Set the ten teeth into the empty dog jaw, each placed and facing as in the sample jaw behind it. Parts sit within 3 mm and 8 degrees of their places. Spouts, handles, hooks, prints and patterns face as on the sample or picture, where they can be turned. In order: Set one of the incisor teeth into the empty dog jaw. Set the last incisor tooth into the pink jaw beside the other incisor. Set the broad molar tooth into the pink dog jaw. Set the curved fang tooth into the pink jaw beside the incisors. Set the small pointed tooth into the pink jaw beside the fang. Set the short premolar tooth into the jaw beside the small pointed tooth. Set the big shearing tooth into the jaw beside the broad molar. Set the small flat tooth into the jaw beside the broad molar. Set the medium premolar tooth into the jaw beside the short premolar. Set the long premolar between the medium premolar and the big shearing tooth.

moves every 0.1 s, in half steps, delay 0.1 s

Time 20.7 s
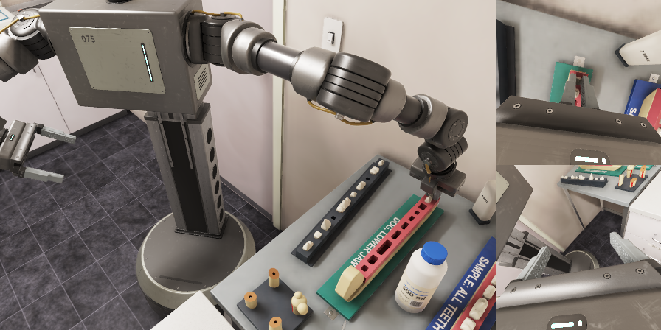C541 R386628408584552514507515401110e282615432 L611675411528593524567499426010e539577386

hold
L501512502500498504518
L499504503
L499502503499500503500
L502500499
L500500500
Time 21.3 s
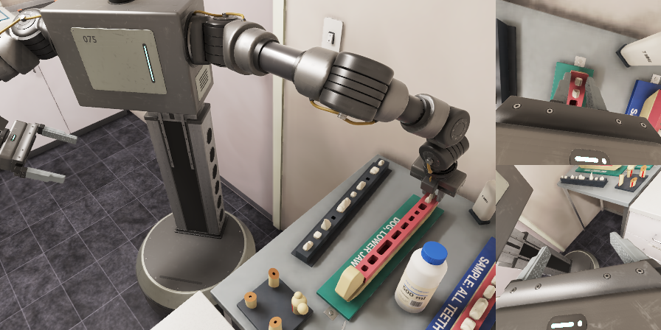C541 R387628407584552514507515401110e282615432 L611675411526593524567500426028e539576386

hold
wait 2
L500492500
L500484500
L494472506
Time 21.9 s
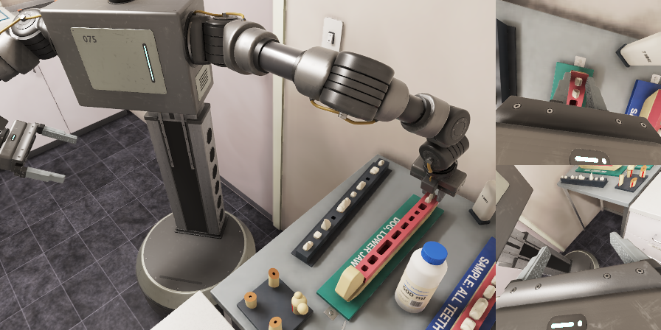C541 R387628407584552514507515401110e282615432 L611674411526593524567500426028e540576386

L488462516
L475468530500498500500
L463480544500496500500
L446492564498494501500
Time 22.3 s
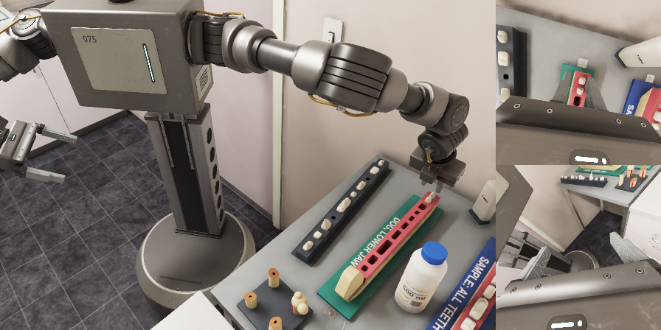C541 R387628407584552514507515401110e282615432 L609668415526593524567500426028e537571385

L436500579498494501500
L428510588499494503500
L430518587501494502500
L438526578501494502500e514512508
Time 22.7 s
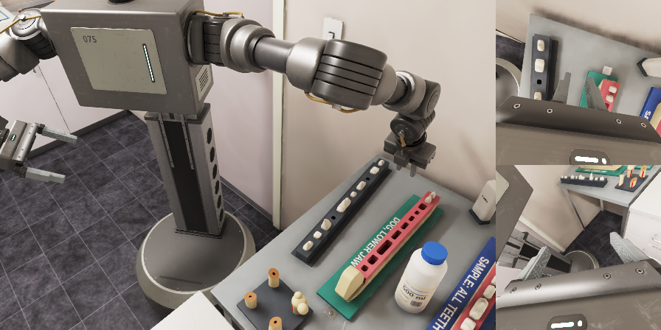C541 R387628407584552514507515401110e282615432 L596668430525594524570499429028e535569383

L452530561
L466526542498498501500
L480516525500498500500
L490508510
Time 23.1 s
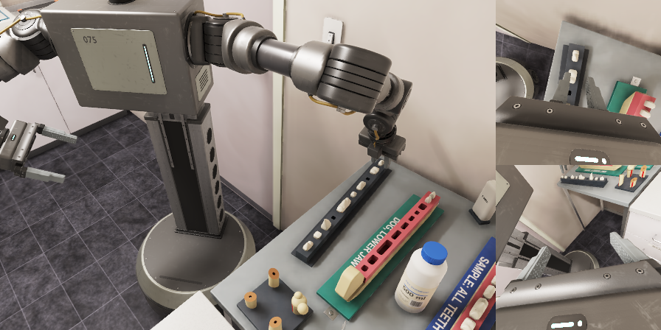C541 R387628407584552514507515401110e282615432 L585673443524594524572500431028e538573385

L496502505
hold
hold
L500518500
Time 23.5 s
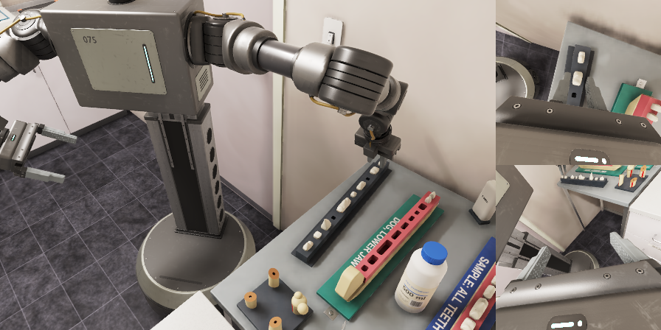C541 R387628407584552514507515401110e282615432 L584674445524594525573500431028e539573385

L500536500
L500538500
L502526499498500501500
L499512498
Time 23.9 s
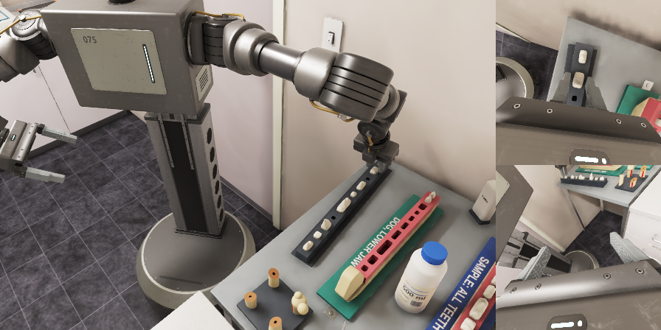C541 R387628407584552514507515401110e282615432 L584680445523594525573500431028e540577386

hold
L498500501
L500500500500500500472
hold
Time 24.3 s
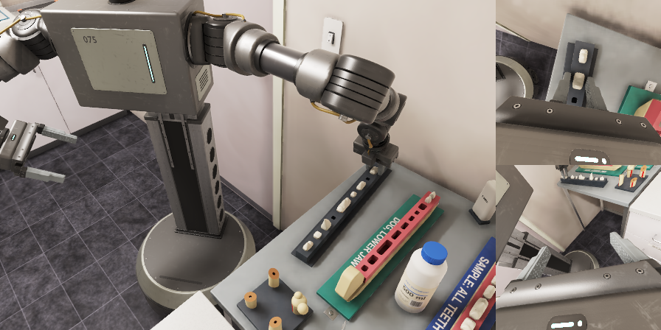C541 R387628407584552514507515401110e282615432 L584681445523594524573500431028e540578386

hold
hold
hold
hold
L500492500
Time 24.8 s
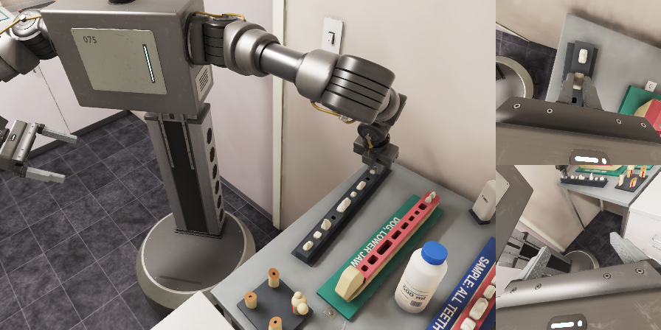C541 R387628407584552514507515401110e282615432 L584681445523594524573500431017e540578386

L500480500
L500460500
L498446497
L493444483
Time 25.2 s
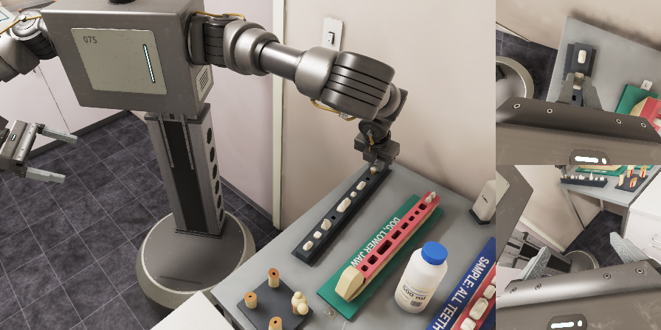C541 R387628407584552514507515401110e282615432 L584677445523594524573500431017e540575386

L488450466
L483466436500502500500
L476482412
L468494390500502500500
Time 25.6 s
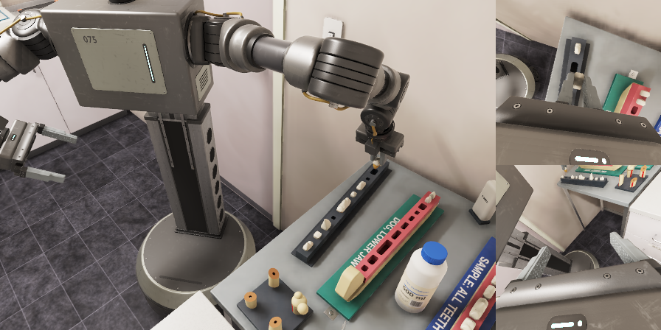C541 R387628407584552514507515401110e282615432 L582667437523594524572500431017e531568381

L463498381500504500500e410484458
L463500376e414486465
L462500375500504500500e418488472
L462502375500504500500
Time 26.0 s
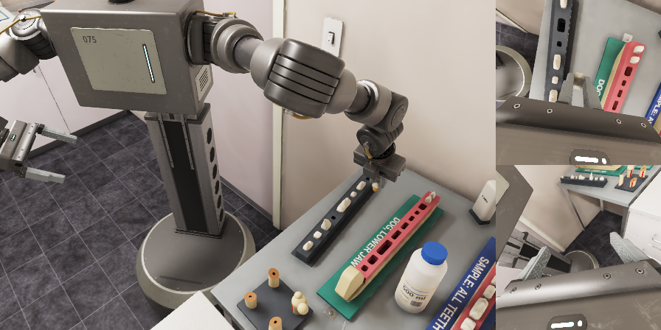C541 R387628407584552514507515401110e282615432 L574666413524594523571500429017e513564373

L464500374500504500500
L464500374498504501500
L465500380498504501500
L469500396
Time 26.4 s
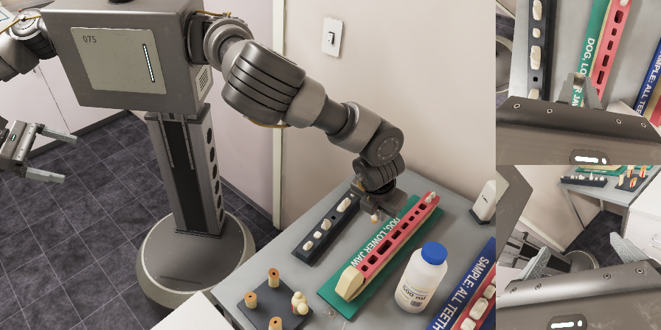C541 R387628407584552514507515401110e282615432 L566666386524594523569500428017e498563369

L475502413500502500500
L483506441
L489510465498502501500
L496506484
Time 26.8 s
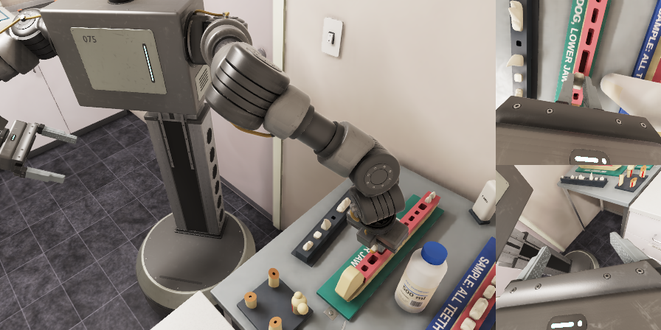C541 R387628407584552514507515401110e282615432 L561667367525594523568500426017e493564368

hold
L500500500
hold
L500502500
L500508500502500499500
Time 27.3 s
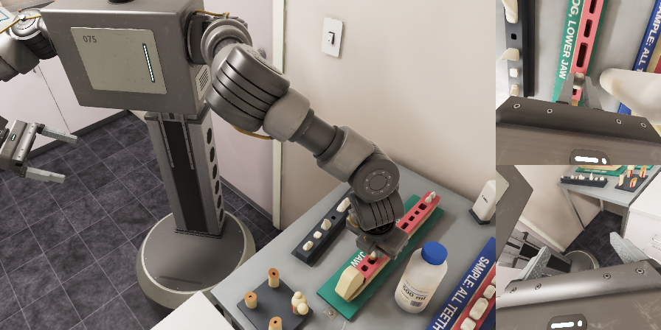C541 R387628407584552514507515401110e282615432 L560668365524594522567500426017e494565367

L501514502
L500520500
L500524500
L500522500
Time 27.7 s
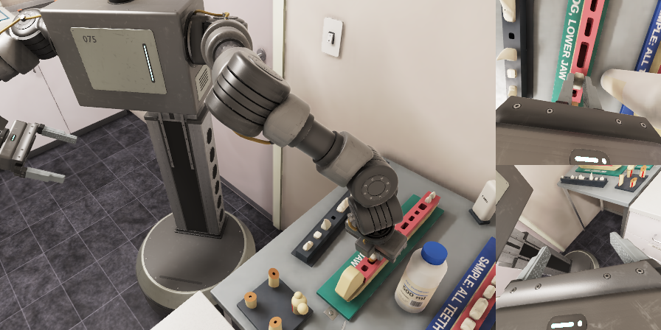C541 R387628407584552514507515401110e282615432 L560671365525594523567500426017e494567367

L501520502
L498518501
L498516501
L500516500
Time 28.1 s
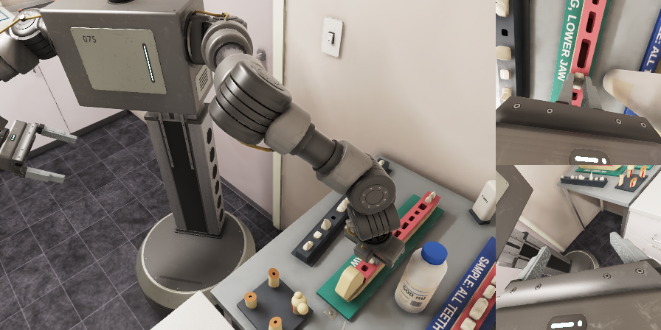C541 R387628407584552514507515401110e282615432 L560675365525594523567500426017e494571367

L500522500
hold
hold
hold
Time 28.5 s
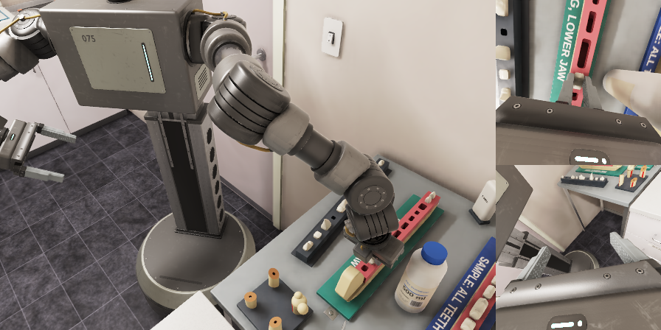C541 R386628408584552514507515401110e282615432 L560675365526594523567499426017e495571366

L500512500499500503510
L500504500
L500502500
hold
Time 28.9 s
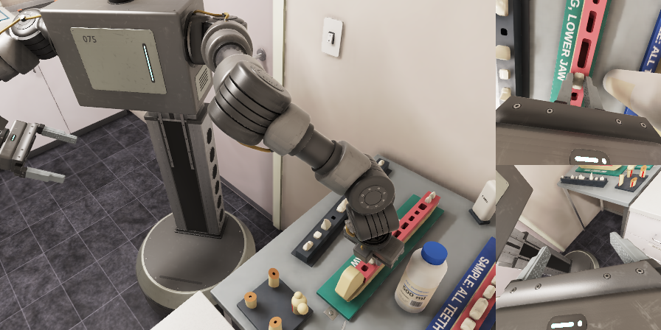C541 R387628407584552514507515401110e282615432 L560675365525594522567499426026e494571367

L499500503
hold
hold
hold
L500492500
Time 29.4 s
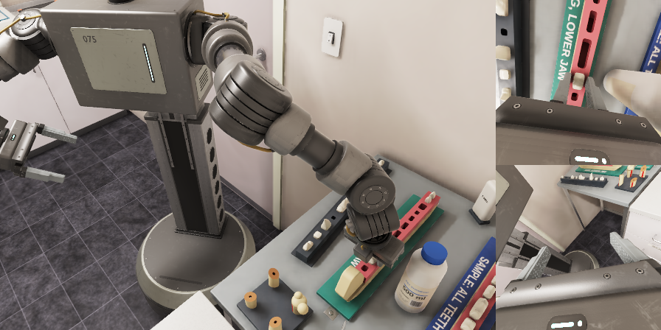C541 R387628407584552514507515401110e282615432 L560675365525594522567500426027e494571367

L499484503
L489472513
L479466528500498500500
L467472548502496499500
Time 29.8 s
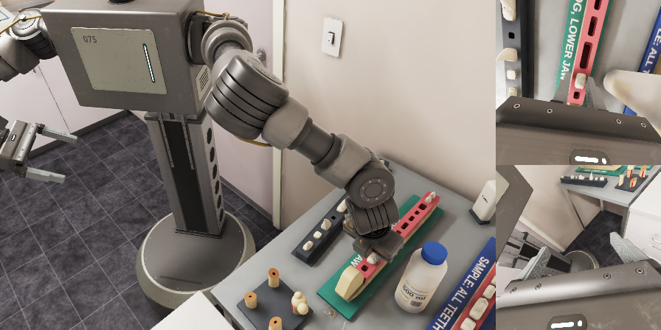C541 R387628407584552514507515401110e282615432 L559671367525594522567500426027e493568367

L455486566502494499500
L443496582500490500500e458476503
L439498589500490500500
L443500582503492501500
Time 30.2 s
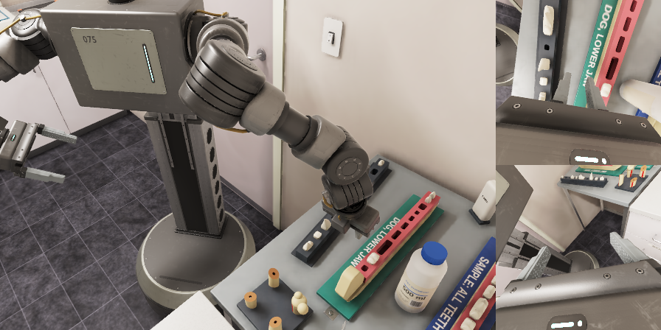C541 R387628407584552514507516401110e282615432 L549668381524594523571499430027e485562367

L455502566503494501500
L468506545
L482510529500496500500
L492508514
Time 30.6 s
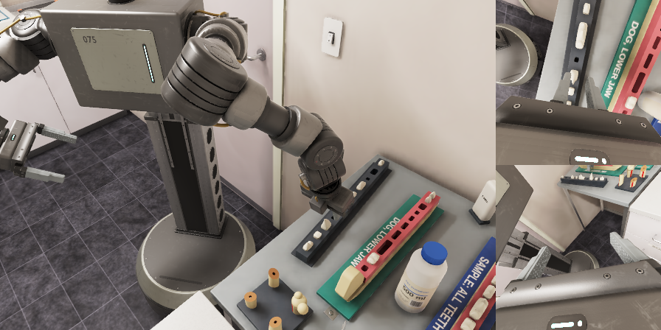C541 R387628407584552514507515401110e282615432 L540669394523594525574500432027e478561367

hold
hold
L500514500
L500530500
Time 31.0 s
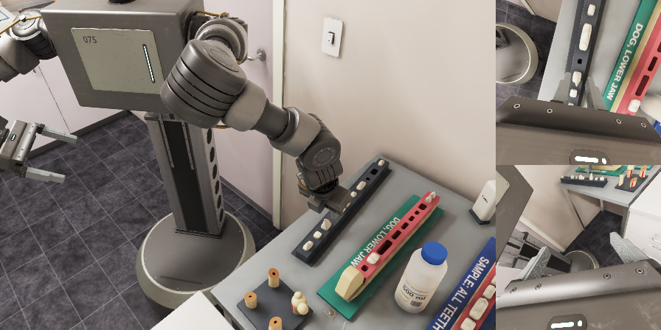C541 R387628407584552514507515401110e282615432 L539670395523594525575500433027e478562367

L502544499
L502550499
L500542500
L498528501
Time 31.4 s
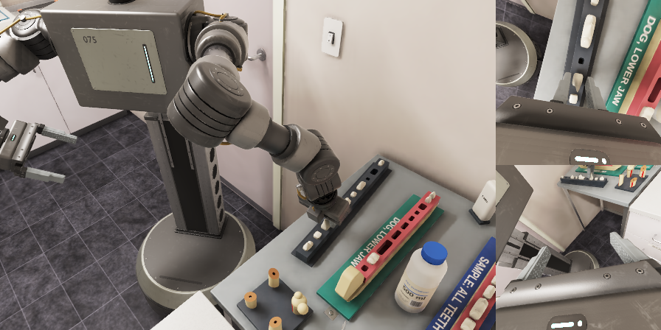C541 R387628407584552514507515401110e282615432 L539679395523594526575500433027e479570366

L498512501
hold
L500500500
L500500500501500502472
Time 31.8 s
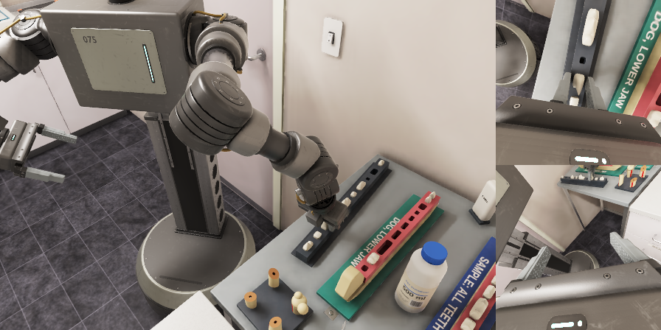C541 R387628407584552514507515401110e282615432 L539681395523594525575500433027e479573365

hold
hold
hold
hold
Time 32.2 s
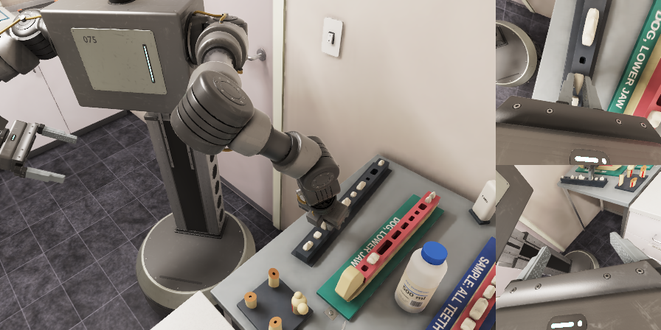C541 R387628407584552514507515401110e282615432 L539681395522594526575501433017e480573365

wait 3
L501490502
L503478501
L504460500
L513444502e502450508
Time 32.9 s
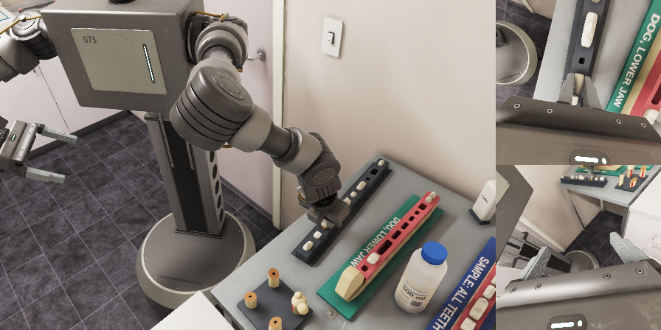C541 R387628407584552514507515401110e282615432 L540678395522594526575501433017e480571365

L535442506500502500500e524448510
L561452507500504500500e546462509
L591470511500504500500e573484507
L615486514500506500500e592500508
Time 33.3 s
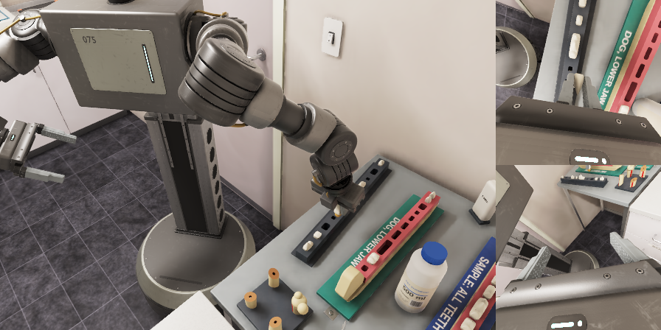C541 R387628407584552514507515401110e282615432 L549667396522594525573501432017e485562367

L629496518500506500500e606512514
L633500517499506498500e611516523
L633500517499506498500
L628498516499506498500
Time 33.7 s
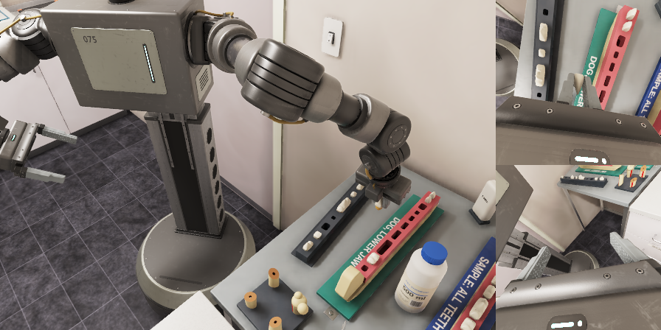C541 R387628407584552514507515401110e282615432 L576667400523594524571501429017e507564371

L616500515499506498500
L596502513500506500500
L567506509
L539508504499502498500
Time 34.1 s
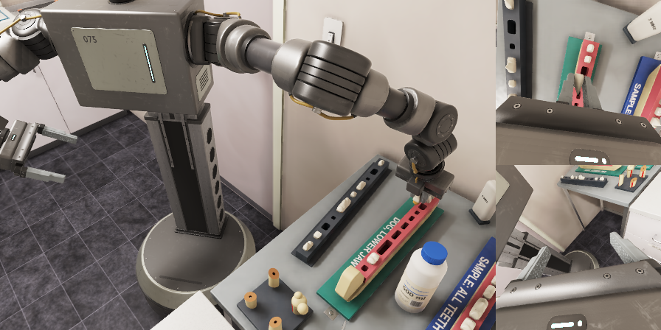C541 R387628407584552514507515401110e282615432 L599667403524594524568501426017e527568378

L516504500
hold
hold
L498500501
